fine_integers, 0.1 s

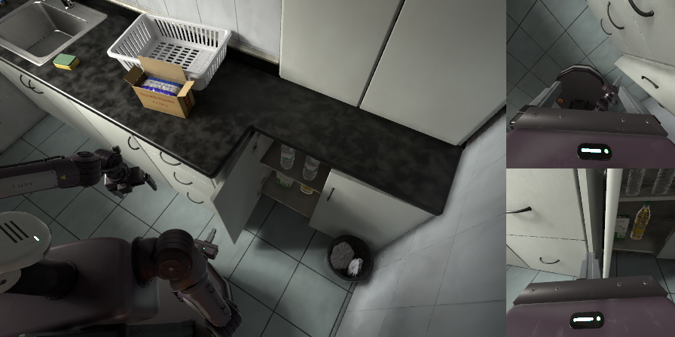R 272 -262 436, 81 -48 -34, -51 -86 0, 0. L 369 -69 798, 0 0 -100, 0 -100 0, 110. Camera -121 -430 1665, 48 -6 -88, -23 -97 -6
27226,-26208,43633,22704,-6187,15919,0,36851,-6912,79779,-31403,-48,14,11000

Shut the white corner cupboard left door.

30187,-26856,43650,22750,-6189,15912,31,36845,-6940,79773,-31409,-46,-1,11000
